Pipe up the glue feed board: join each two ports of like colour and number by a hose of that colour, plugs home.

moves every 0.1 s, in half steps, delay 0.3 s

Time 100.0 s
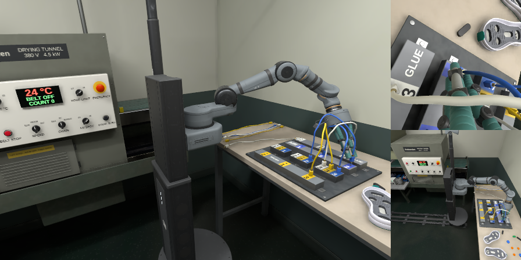C520 R663617460513582444513442419016e601530505

R502510500
hold
hold
R502514500512500503500
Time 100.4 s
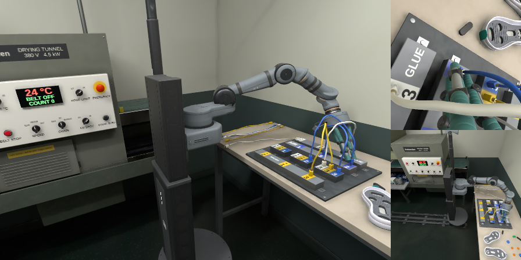C520 R662620460513581443513442420016e601532505

R502520498520498504500
R502526500
R502528502
R502538504
R502546502
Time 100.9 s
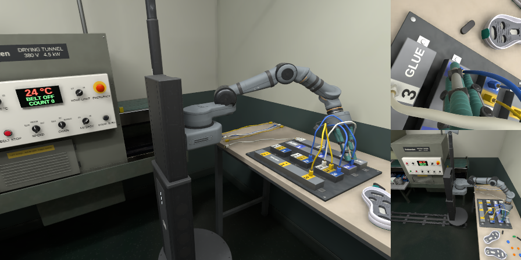C520 R663620460512585449514447416016e601532502

R502546502
hold
hold
hold
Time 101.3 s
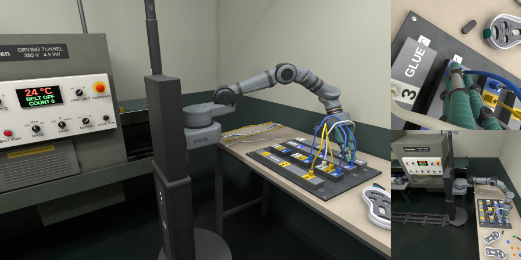C520 R662621460513584448513446417016e602533503

hold
R500542500
R500540498
hold
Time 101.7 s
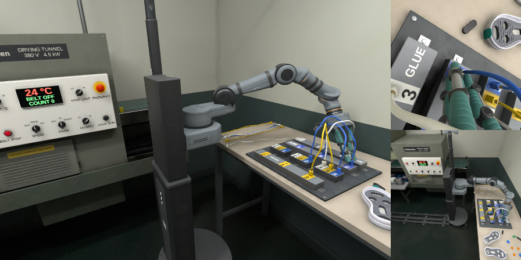C520 R662621460513584448514446417016e602533503

R504540498
hold
hold
hold
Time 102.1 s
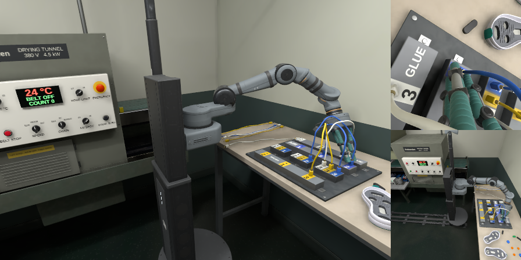C520 R662622460514584448514446417016e602533503

R500538500512492503500
R498538502514488503500
R500538502512498505500
R504538504510512505500
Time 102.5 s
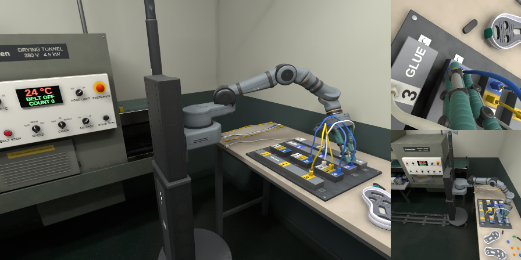C520 R663622460513584448514446417016e602533503

R504540504508512505500
hold
hold
hold
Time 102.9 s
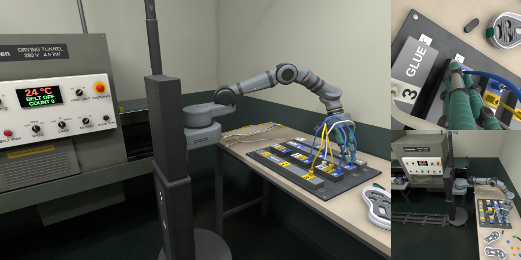C520 R663622460512586450513449415016e602533501

R502518502504500502500
R502502500500500500500
R502498500
R502496500500498500500
hold
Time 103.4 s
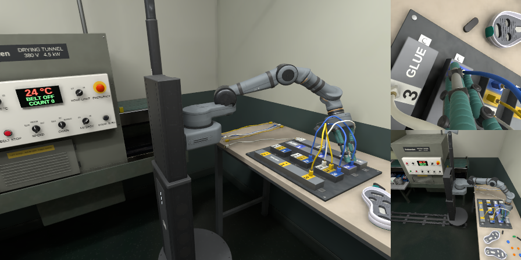C520 R663622460512586450512449415016e602533502

hold
R502496500500500500510
R502496500500500500508
hold
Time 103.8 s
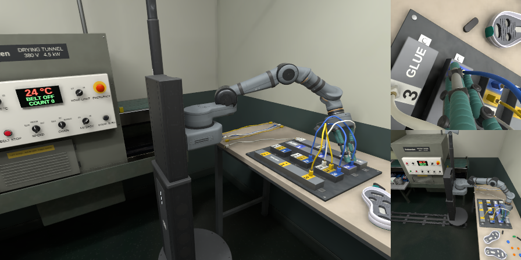C520 R663622460512586450513449415016e602532502

R498502500
hold
R497494506500500498500
R497482512
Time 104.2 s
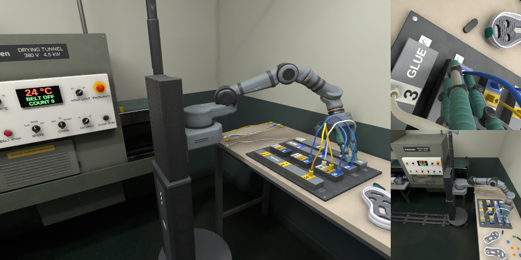C520 R663621460512586450513448415024e602532502

R494462524503504494500
R491440533505508492506
R488418547503510488500
R485402559501514486500
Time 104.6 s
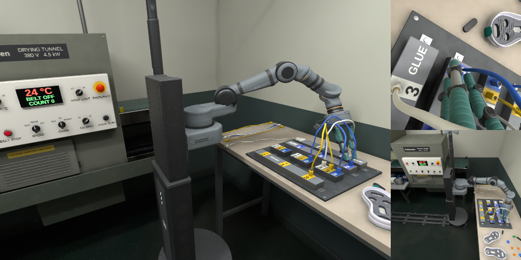C520 R662618462513586450512449415024e601530503

R482394565495518484500
R482394567493522483500
R481406583498522478500
R479426599506522472500
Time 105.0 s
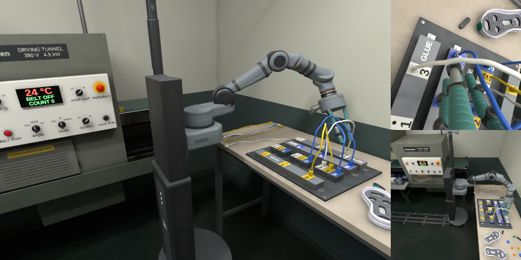C520 R660600472517585450499450414030e593518509

R478460617519516468500
R479494625531508467500
R483522621539502467500
R486536617543500468500
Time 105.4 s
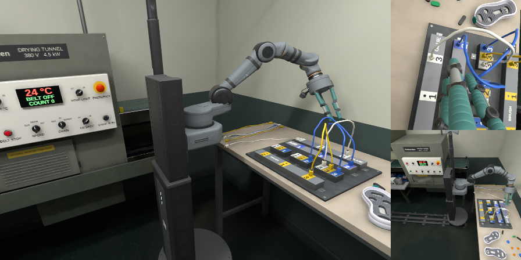C520 R655581491525582449477454414030e581508521

R484540613545498470500
R482540615545498472500
R478538618544498474500
R473538624544500476500
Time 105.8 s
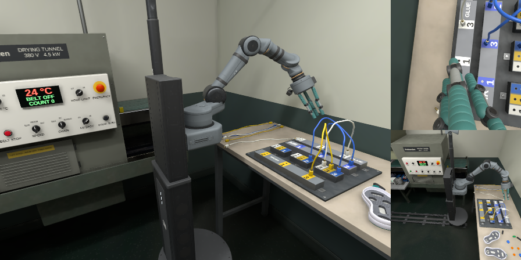C520 R651586517545585474468488406030e566501529

R469532622542502480500
R465530621542502484500
R463526621541502486500
R461524623543504488500
